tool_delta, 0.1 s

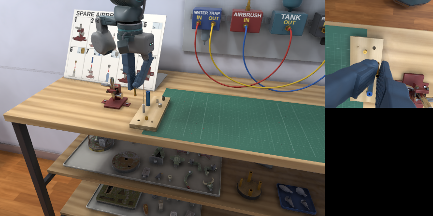R -79 288 637, 1 100 0, -90 1 43, 4. Camera 417, 1 50 87, 100 -1 0

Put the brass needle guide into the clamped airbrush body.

R479536470500500500496
